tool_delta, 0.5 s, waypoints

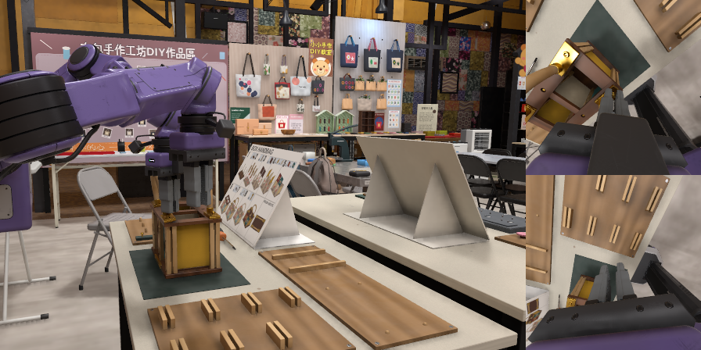R -117 154 793, 0 100 0, -63 0 -77, 15. L -206 203 956, 1 100 0, -55 0 -83, 8. Base. Camera 363, 0 14 99, 100 0 0

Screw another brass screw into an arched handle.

R500500500 L499500501500500501492 B501500501
